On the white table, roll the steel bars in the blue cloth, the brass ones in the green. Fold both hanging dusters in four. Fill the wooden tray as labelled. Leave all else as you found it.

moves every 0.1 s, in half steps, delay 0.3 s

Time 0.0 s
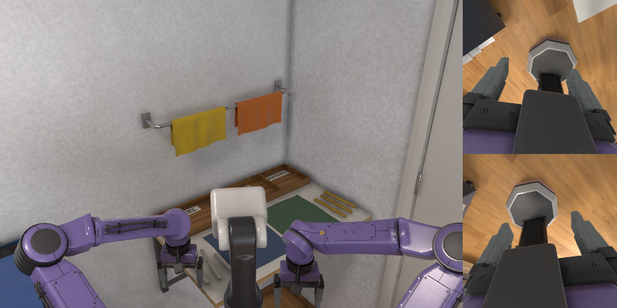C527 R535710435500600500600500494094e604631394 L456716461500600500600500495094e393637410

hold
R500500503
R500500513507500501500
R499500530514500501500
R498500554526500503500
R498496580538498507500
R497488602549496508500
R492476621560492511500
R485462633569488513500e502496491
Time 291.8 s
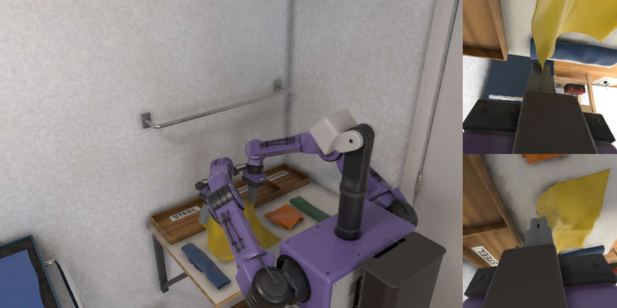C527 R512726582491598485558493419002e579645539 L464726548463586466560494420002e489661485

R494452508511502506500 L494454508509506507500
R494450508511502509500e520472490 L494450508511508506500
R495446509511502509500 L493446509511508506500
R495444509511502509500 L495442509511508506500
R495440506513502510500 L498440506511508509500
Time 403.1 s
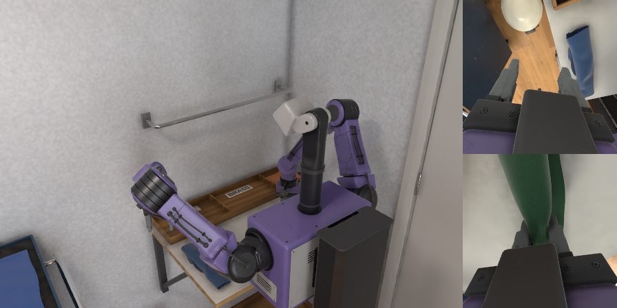C527 R547744591500600499597500477028e585622556 L429717529501600500600500509064e446629453

R463472514500538500500
R462472516500540500500
R461474518500542500500
R461474520502544501500
R463476524502544501500
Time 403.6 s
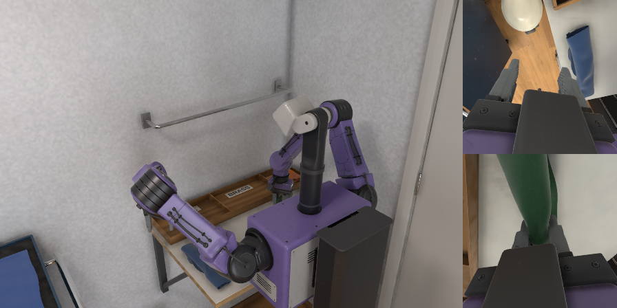C527 R540740594500600499588500452028e579622553 L429717529501600500600500509064e446629453

R461476530502542501500e470510499
R459478536500540500500e468516505
R454480545501536498500e466522514
R452484551501530498500e462528519
R452488559500520500500
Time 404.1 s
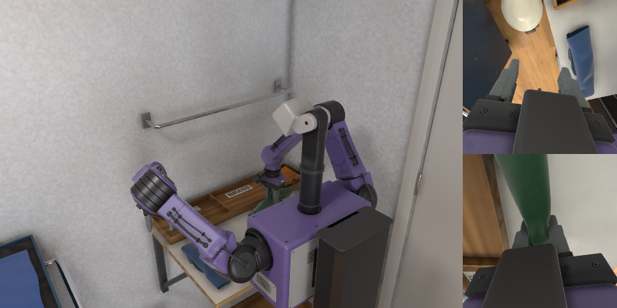C527 R532736598500600500571500429028e572624552 L429717529500600500600500509064e446629453

R451492563
R452494564
R453496563
R459500559
R461506556
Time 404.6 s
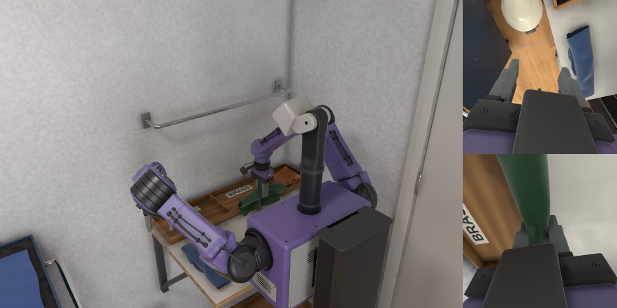C527 R521734611500600499558499418028e565631558 L429717529500600500600500509064e446629453

R465510551
R466514547
R469518542
R473522537
R478524531
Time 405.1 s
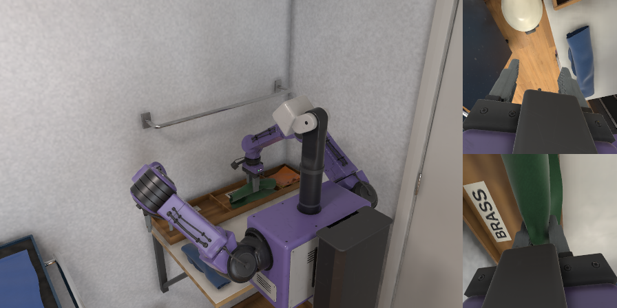C527 R514736622500600499558499418028e560641565 L429717529501600500600500509064e446629453

R482526526
R484526523
R487526520
R491518511
R496508505
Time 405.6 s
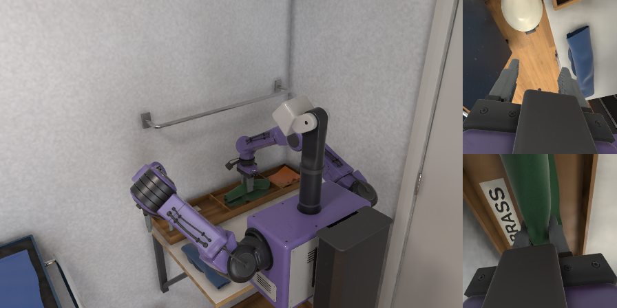C527 R508742630500600499558499418028e556652570 L429717529501600500600499509064e446629453

hold
hold
hold
hold
hold
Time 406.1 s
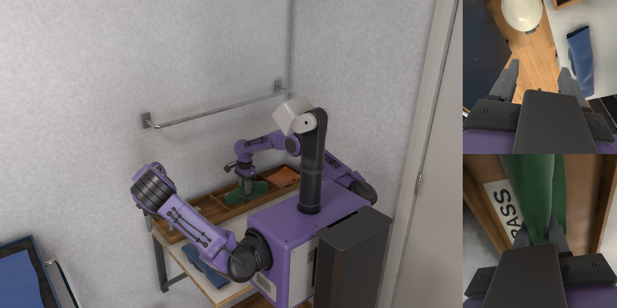C527 R507745631500600499558500418028e555656572 L429717529501600500600499509064e446629453

R501492498
hold
hold
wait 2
R498496499
R498500499
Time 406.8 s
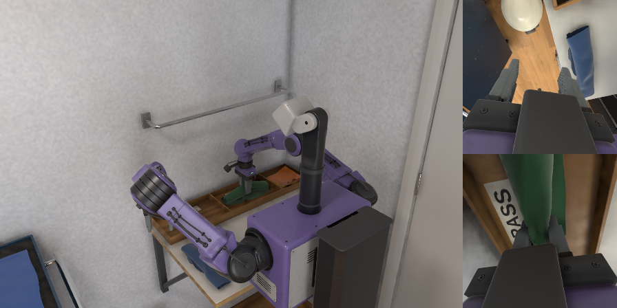C527 R507745631500600499558500418028e555655572 L429717529501600500600499509064e446629453

R498504499
R500506500
R500506500
R500506500
R500506500
R500508500
R500508500
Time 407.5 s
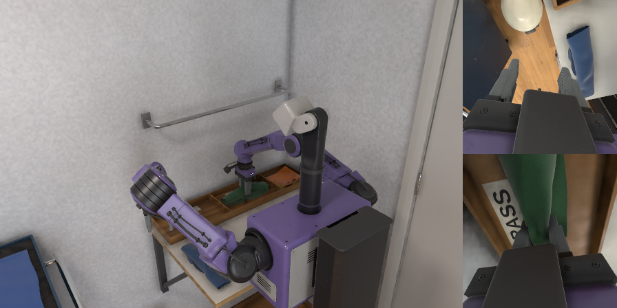C527 R507747631500600499558500418028e555657572 L429717529501600500600499509064e446629453

R499512502
R500492500
hold
hold
hold
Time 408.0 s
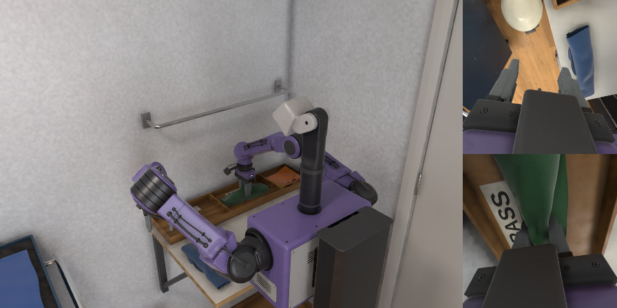C527 R507749632500600500558500418028e554658572 L429717529501600500600499509064e446629453

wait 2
R502496497
R504496495502502501500
R505498494
R504498495
R502498494
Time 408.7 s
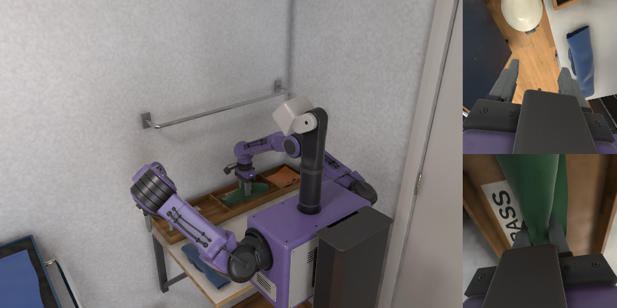C527 R507748631500600499558499418028e555657572 L429717529501600500600499509064e446629453

hold
hold
hold
R501498498500500500538
hold
hold
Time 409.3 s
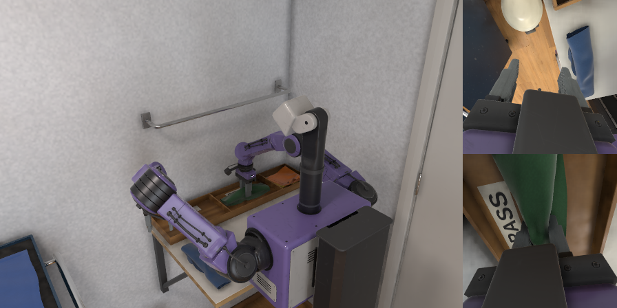C527 R507748631500600500557500418028e555656572 L429717529501600500600499509064e446629453

R501500498
hold
hold
R500498500
hold
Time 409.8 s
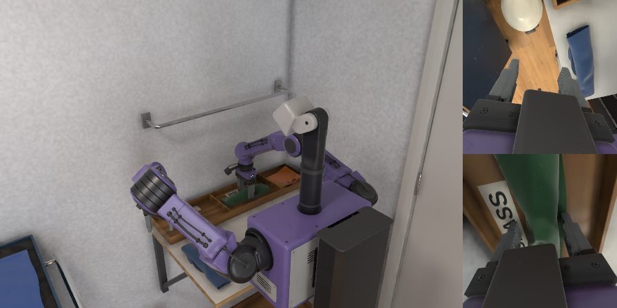C527 R507748631500600500557500418066e555656572 L429717528501600500600499509064e446629453

R500496500
hold
hold
R501476498
R501452498
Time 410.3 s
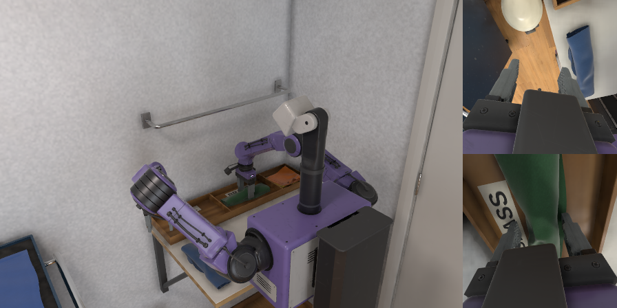C527 R507747631500600500557500418066e555656571 L429717528501600500600499509064e446629453

R502430497500498500500
R506424492501496498500
R514424486501492498500
R523426480500486500500
R544434476498478499500
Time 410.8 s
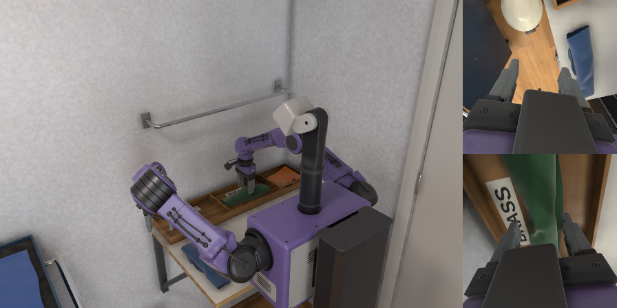C527 R508737630500600501558501419066e556650570 L429717528501600500600499509064e446629453

R561442477498470499500
R584450480498462499500
R599456481500458500500
R607462480500456500500
R607468477498456499500
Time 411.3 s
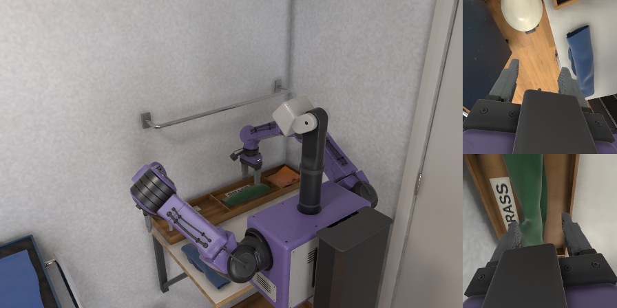C527 R519724626500600501572501431066e564637565 L429717528501600500600499509064e446629453

R600474477498458499500
R591480478498460499500e584466484
R583484479498462499500e578472485
R574488480500466497500e571478487
R568492482500470497500e561484487
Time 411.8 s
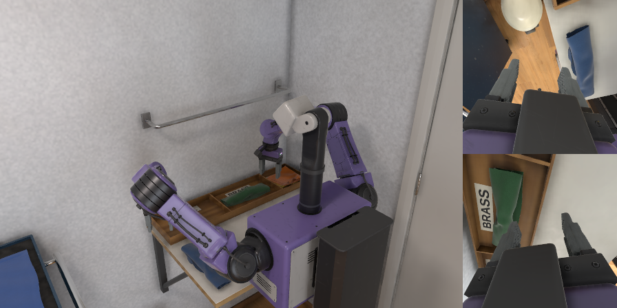C527 R538718622499600501588501453066e582626560 L429717528501600500600499509064e446629453

R559496483500474497500e553488488
R540498488498482499500e535494492
hold
hold
hold
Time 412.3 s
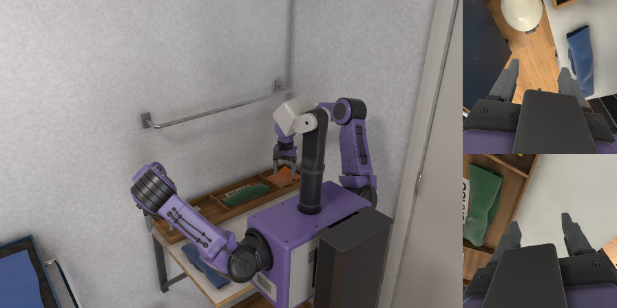C527 R552716618500600501596500474066e595622558 L429717528501600500600499509064e446629453

hold
hold
hold
R502502501
hold
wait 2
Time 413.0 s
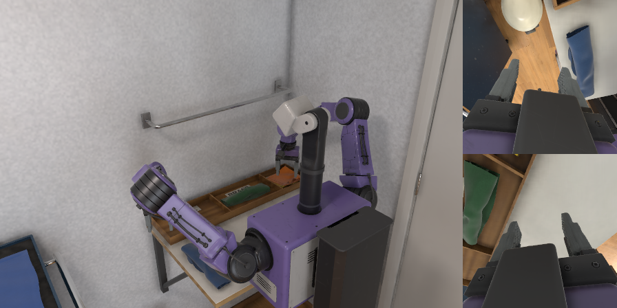C527 R552716618500600500597500474066e595622558 L429717528501600500600500509064e446629453

hold
L521512496500490500514
L542524495500480500500
L563536491500470500500
L571540490500466500500
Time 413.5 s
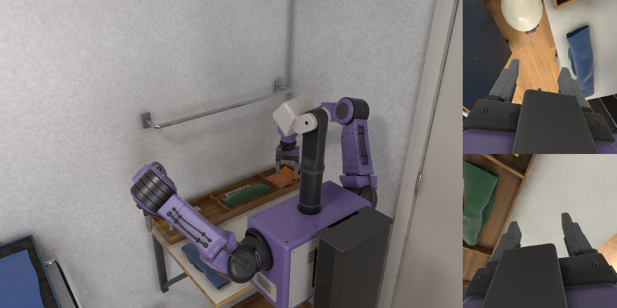C527 R552717618500600500597500474066e595622558 L429717528501600500600499510077e446629453

L577544486500464500500
L581548485500462500500
L584554480500462500500
L587558477500464500500e539480531
L584556474500470500500
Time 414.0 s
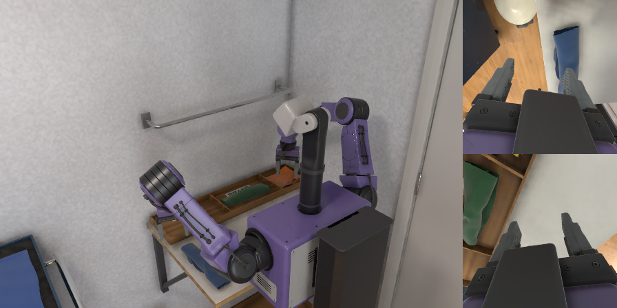C527 R552717618500600500597500474066e595622558 L444725526500600500595500533078e453624457

L575550475500474500500
L564544477501478498500
L553538478501480498500
L535526484
hold
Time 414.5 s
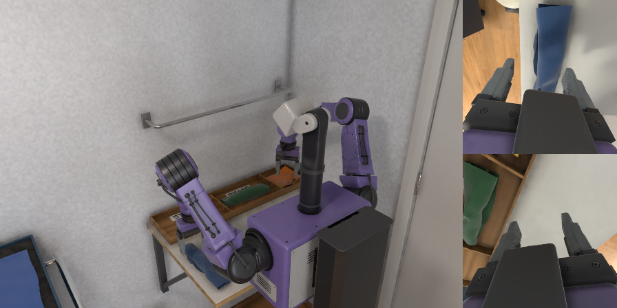C527 R552717618500600500597500474066e595622558 L460737522499600500585501553078e462621464

hold
hold
L500500500500500500500
hold
hold
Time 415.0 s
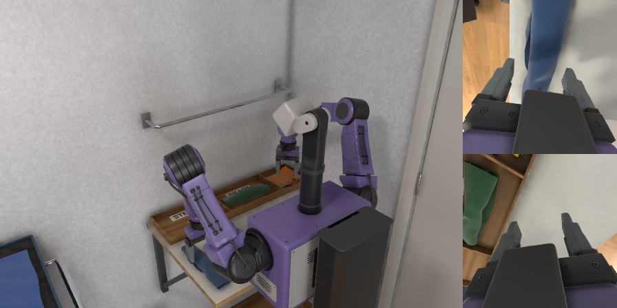C527 R552717618500600500597500474066e595622558 L464740520500600500582500557078e464620466

L508506499
L515516497
L519526495
L517532495
L512536494
